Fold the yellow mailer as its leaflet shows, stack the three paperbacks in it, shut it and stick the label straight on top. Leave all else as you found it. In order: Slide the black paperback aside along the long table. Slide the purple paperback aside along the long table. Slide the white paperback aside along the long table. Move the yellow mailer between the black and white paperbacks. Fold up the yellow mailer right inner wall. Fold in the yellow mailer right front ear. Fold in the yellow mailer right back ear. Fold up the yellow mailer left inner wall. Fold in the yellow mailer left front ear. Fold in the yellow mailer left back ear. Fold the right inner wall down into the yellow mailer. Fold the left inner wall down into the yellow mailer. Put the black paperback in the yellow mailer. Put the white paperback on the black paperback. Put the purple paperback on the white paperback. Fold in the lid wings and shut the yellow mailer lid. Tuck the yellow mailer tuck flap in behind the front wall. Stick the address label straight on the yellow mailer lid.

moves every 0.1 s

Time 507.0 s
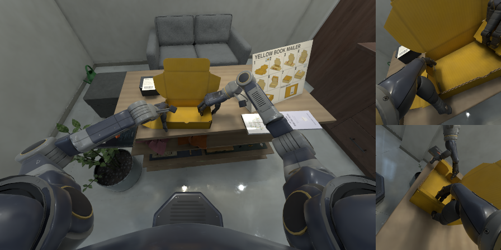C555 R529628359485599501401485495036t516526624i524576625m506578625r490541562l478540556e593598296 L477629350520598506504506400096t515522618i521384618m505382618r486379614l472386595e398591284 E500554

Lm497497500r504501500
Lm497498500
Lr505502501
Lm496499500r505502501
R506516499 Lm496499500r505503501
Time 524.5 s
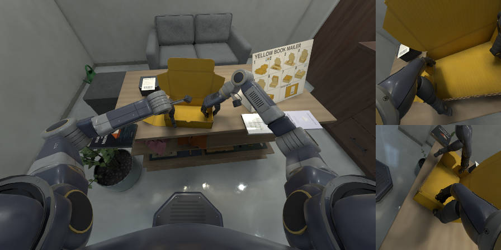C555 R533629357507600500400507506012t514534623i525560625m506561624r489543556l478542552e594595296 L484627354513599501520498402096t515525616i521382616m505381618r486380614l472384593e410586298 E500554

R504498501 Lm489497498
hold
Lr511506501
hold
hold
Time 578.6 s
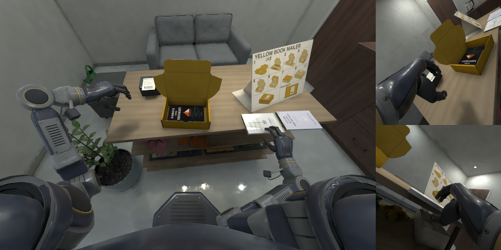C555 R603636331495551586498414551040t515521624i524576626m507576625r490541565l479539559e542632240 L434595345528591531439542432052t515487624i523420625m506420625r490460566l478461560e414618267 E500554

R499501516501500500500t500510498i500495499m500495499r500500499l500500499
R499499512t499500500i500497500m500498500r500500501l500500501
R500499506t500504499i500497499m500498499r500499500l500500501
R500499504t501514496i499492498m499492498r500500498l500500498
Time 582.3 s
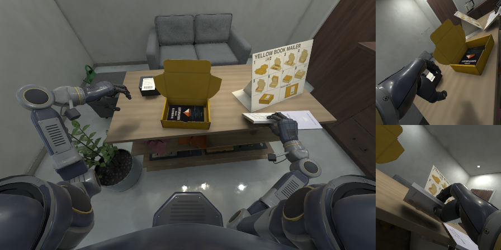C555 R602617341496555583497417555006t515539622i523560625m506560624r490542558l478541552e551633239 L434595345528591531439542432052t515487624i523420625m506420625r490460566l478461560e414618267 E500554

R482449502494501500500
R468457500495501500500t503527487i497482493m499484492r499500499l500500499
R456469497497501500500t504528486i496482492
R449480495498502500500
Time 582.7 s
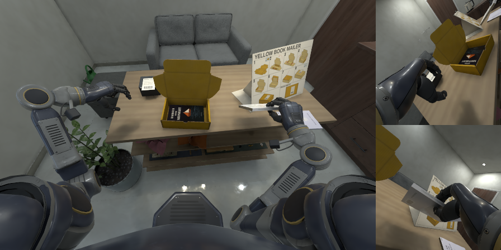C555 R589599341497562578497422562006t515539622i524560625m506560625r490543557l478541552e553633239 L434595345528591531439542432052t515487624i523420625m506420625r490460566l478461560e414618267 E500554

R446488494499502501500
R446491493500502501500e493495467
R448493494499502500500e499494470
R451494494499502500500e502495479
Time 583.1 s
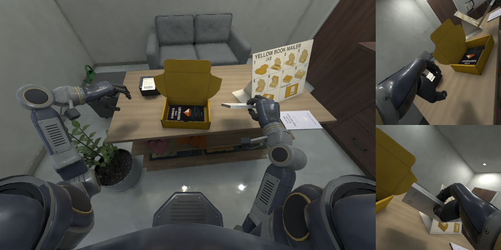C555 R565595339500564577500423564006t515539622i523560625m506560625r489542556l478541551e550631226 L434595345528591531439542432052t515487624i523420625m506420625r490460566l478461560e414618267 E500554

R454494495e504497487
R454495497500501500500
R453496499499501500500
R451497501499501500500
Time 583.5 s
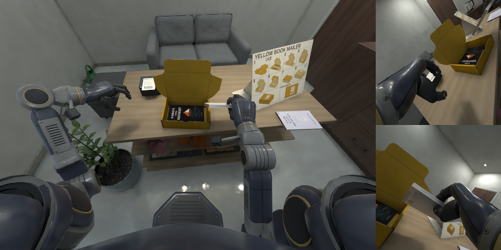C555 R544593337501565576501424565006t515539622i523560625m506560625r489542556l478541551e553630223 L434595346528591531439542432052t515487624i523420625m506420625r490460566l478461560e414618267 E500554

R449498504
R447499507500501500500
R447500509
R448501511
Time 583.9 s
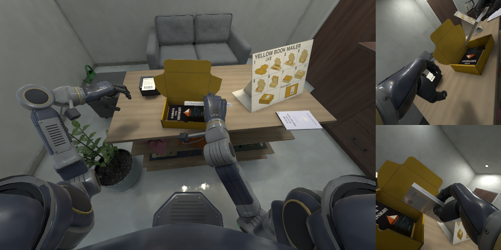C555 R520593340502565576502424565006t515539622i523560625m506560625r489542556l478541551e561633245 L434595346528591531439542432052t515487624i523420625m506420625r490460566l478461560e414618267 E500554

R452501511499500500500
R459500508
R470500505
R486500502
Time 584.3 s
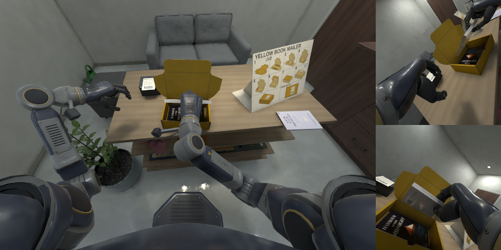C555 R501593344503566575502425566006t515539622i523560625m506560625r489542556l478541551e559628268 L434595345528591531439542432052t515487624i523420625m506420625r490460566l478461560e414618267 E500554

R498499500
hold
hold
hold
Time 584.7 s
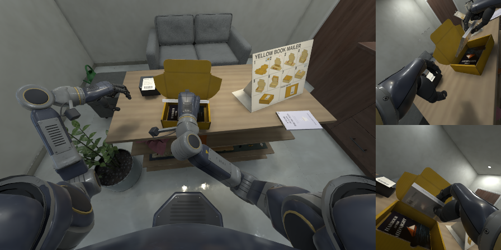C555 R501594345502566575502425566006t515539622i523560625m506560625r489542556l478541551e558628269 L434595345528591531439542432052t515487624i523420625m506420625r490460566l478461560e414618267 E500554

Rt503527487m499483491r500501499
R502499499
hold
hold
hold
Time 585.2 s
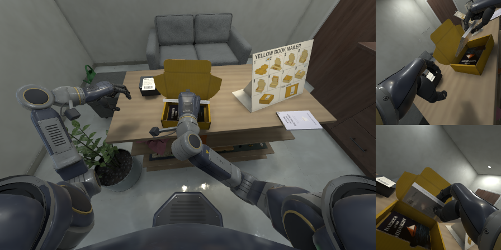C555 R501594345502566575502425566006t515539622i523560625m505559625r490543556l478541551e558628269 L434595345528591531439542432052t515487624i523420625m506420625r490460566l478461560e414618267 E500554

R501513517497502499500
R501527533494503498500
R502534530495502498500
R502534519497501499500
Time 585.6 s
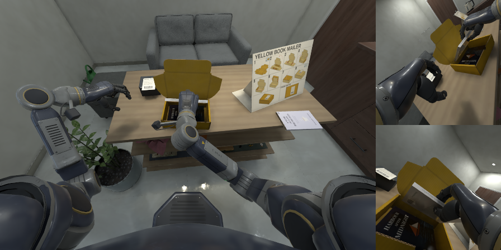C555 R501604355506571570502430571006t515539622i523560625m505559625r490543556l478541551e558627270 L434595345528591531439542432052t515487624i523420625m506420625r490460566l478461560e414618266 E500554

R502528509
R501519503e505502493
R500510500t503526488m500484491
Rt502523490i498484493m500486492l501501500
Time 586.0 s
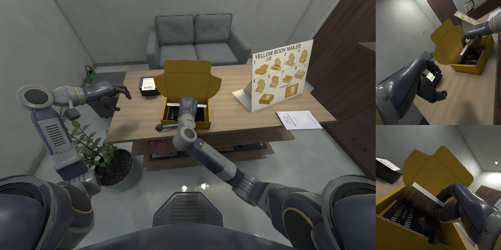C555 R501613358507572569502430572006t515539622i523560625m505559625r490543556l478541551e560629268 L434595345528591531439542432052t515487624i523420625m506420625r490460566l478461560e414618267 E500554

Rt501518493i498487495m501488494
R501500498t500512496i498491497m501492496
R501501497501500501500t500505499i499497499m500497499
R501502495502499502500t500500499i500501500m498501500l500499500
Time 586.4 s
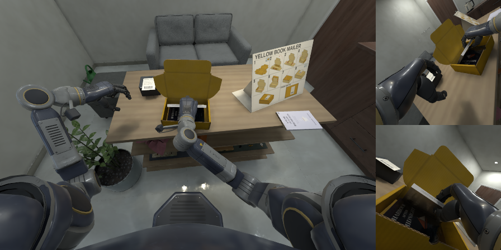C555 R501614358506571570502430571008t515537623i523559625m506559625r490543556l478542551e560629267 L434595345528591531439542432052t515487624i523420625m506420625r490460566l478461560e414618267 E500554

R501502495503499502500t500500499i500503500m499502500
R501502495502500502500t500502499i500501500m499500500
R501503496498500501500t501501500i500501500m500501500
R501502498495500501500t501496500i500505500m500505500r500500501l500500501
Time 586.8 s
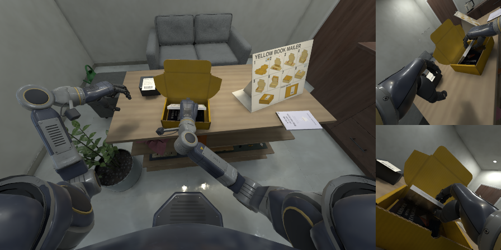C555 R501615356504571570504429571011t515535623i523562625m505561625r490543556l478541551e561630264 L434595345528591531439542432052t515487624i523420625m506420625r490460566l478461560e414618267 E500554

R501502499494500501500t501490501i500507500m501509500r500499502l501498503
R501502499493500500500t500491501i500504500m501505500r500498506l501498505
R501502499492500500500t500488500i500506500m501506500r500499504l501499504
R501501499492500501500t500491500r501497504
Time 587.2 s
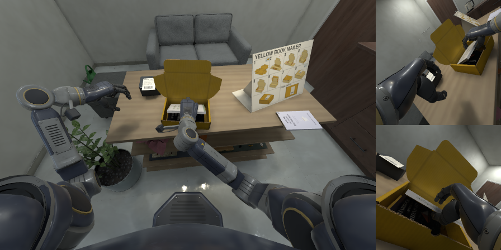C555 R501617356503578562504437578031t515523624i523568625m506569625r490541561l478539556e560629267 L434595345528591531439542432052t515487624i523420625m506420625r490460566l478461560e414618267 E500554

R501502499491500501500t500489500i501507500m500506500r500498504l500500502
R501502499491500500500t500492500m500505500
R501503499491500500500t500493500i500505500m500505500r500500502l500500502
R501503499492500501500t500494500i500505500m500505500
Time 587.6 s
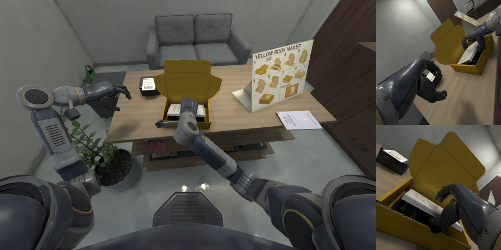C555 R501619355503586551504449586050t515511624i524576625m506576625r490539565l478539558e558627272 L434595345528591531439542432052t515487624i523420625m506420625r490460566l478461560e414618267 E500554

R501503499492500501500i500505500m500504500r500501501l501500502
R501503499492500500500t500497500i500505500m500504500r500501501
R501507499492500501500t500499500
R501511498492500501500i500503500m500504500
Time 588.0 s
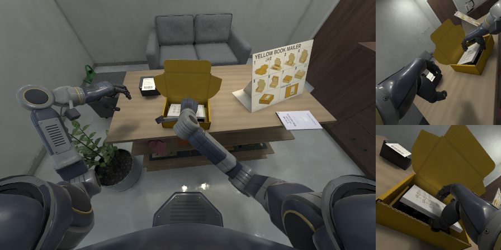C555 R501621355502592540505460591061t515505624i524582625m506581625r490540566l479539560e557626275 L434595345528591531439542432052t515487624i523420625m506420625r490460566l478461560e414618267 E500554

R501513498493500500500t500501500
R500511498493500500500t500501500
R500499495t500501500
R501482492t500501500i500497500m500497500
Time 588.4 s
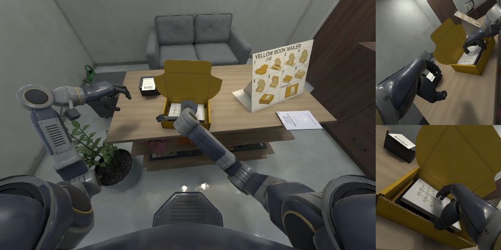C555 R501625354502595531505469595062t515507624i524583625m506584625r490540566l479539560e556625276 L434595345528591531439542432052t515487624i523420625m506420625r490460566l478461560e414618266 E500554

R502465491505500500500t500510500i500495500m500496500r500500499l500500499
R507456489509500500500t501521499i499490500m500491499r500500497l500500497e501494511
R526463485511500499500t502531494i499485498m500486497
R546476483512500499500t500501500i500499500m500499500r500500501l500500501
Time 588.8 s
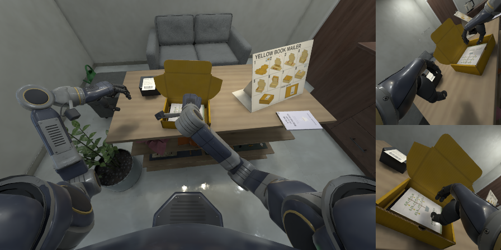C555 R504610350502592540505460591038t516523624i523575625m506577624r490540564l479539558e558624278 L434595345528591531439542432052t515487624i523420625m506420625r490460566l478461560e414618267 E500554

R556488481512500500500t499488502i501505501m500504502l500500502
R559496481511500500500
R560499482510500499500
R560500484509500499500i500501500
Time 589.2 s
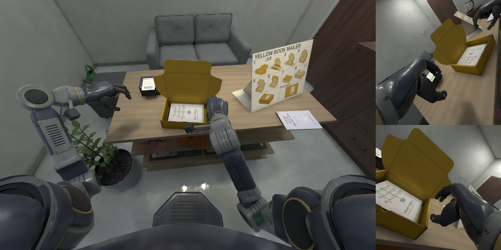C555 R531605342502582557504443582045t515517625i524577626m506578626r490540566l478539559e561633246 L434595345528591531439542432052t515487624i523420625m506420625r490460566l478461560e414618267 E500554

R559503488508500499500
R559506491507500500500
R558508493505499500500
R557508494504499499500
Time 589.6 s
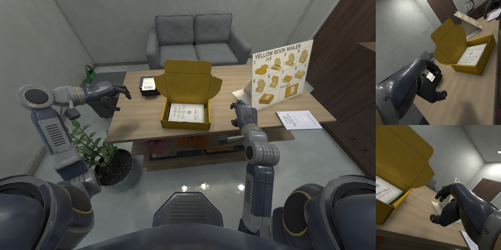C555 R554607339502577564504436577046t515516625i524577626m506578626r490540566l478539559e548630224 L434595346528591531439542432052t515487624i523420625m506420625r490460566l478461560e414618267 E500554

R558509495504499500500
R560510495505499500500
R561509494505499500500
R561508494505498500500
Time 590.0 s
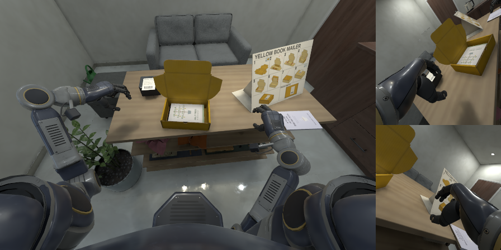C555 R584611337501572569502431572046t515516625i524577626m506578626r490540566l478539559e546631229 L434595346528591531439542432052t515487624i523420625m506420625r490460566l478461560e414618267 E500554

R561508495505498500500
R561509495505499500500
R560509494504499500500
R560509494504499500500
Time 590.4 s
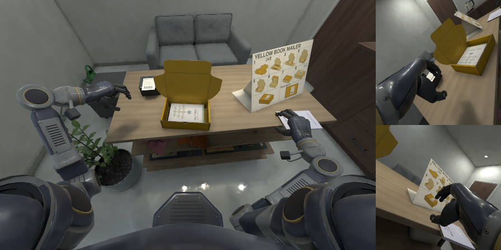C555 R611615335499567574500426567046t515516625i524577626m506578626r490540566l478539559e556633244 L434595346528591531439542432052t515487624i523420625m506420625r490460566l478461560e414618267 E500554

R561509494504499500500
R561510494504499500500
R560511495504499499500e544489523
R560512495504499499500
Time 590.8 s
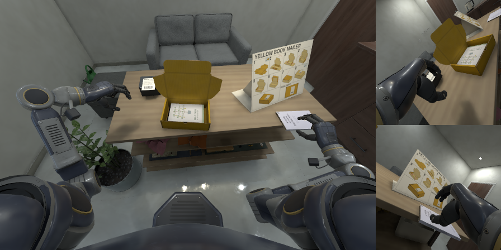C555 R635619333498562578499422562046t515516625i524577626m506578626r490540566l478539559e573630256 L434595345528591531439542432052t515487624i523420625m506420625r490460566l478461560e414618267 E500554

R549520495506499500500
R533531497508500501500
R517534499507501500500
R505530500506500500500
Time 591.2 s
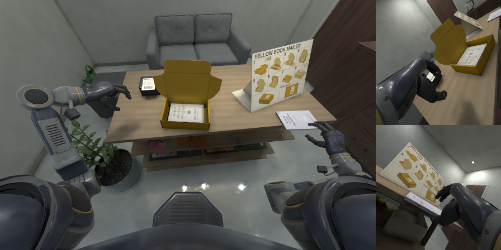C555 R654631332497552585498415552046t515516625i524577626m506578626r490540566l478539559e586624261 L433595345528591531439542432052t515487624i523420625m506420625r490460566l478461560e413618267 E500554

R499519499
R499507499501501500500
hold
hold
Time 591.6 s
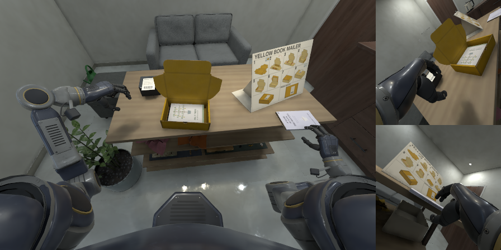C555 R654636332497549587499413549046t515516625i524577626m506578626r490540566l478539559e587624261 L434595345528591531439542432052t515487624i523420625m506420625r490460566l478461560e413618267 E500554

hold
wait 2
R499499499
hold
hold
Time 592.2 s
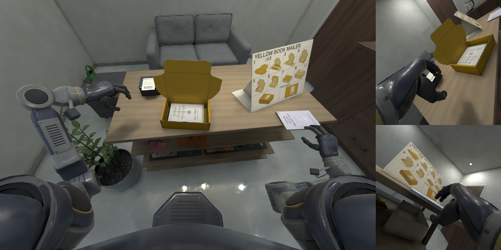C555 R654636332497550587499413550046t515516625i524577626m506578626r490540566l478539559e586624261 L434595345528591531439542432052t515487624i523420625m506420625r490460566l478461560e414618267 E500554

R499500510500499500500t500502500i500498500m500498500
R498501521499498499500t500506499i500497499m500497499
R497501523t501518497i499491499m500492498r500500498l501500498
R498500518t500505500i500495500m500495500r500500501l500500501
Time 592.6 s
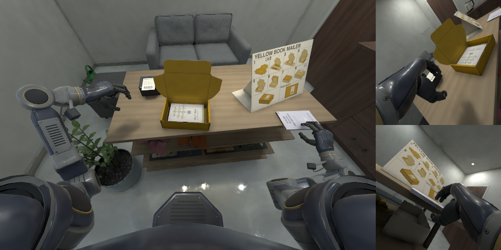C555 R653637340496551586497414550034t515524624i524573625m506574625r490540565l479539559e588623263 L434595345528591531439542432052t515487624i523420625m506420625r490460566l478461560e413618267 E500554

R499499511i500496501m500496501r500500501l500500501
R499499506t500503500i500498500m500497500r499500500l500500501
R500499505t501518495i499491498m500492497r500500497l501500497
R500499504t500501500i500498500m500498500r500500501l501500500
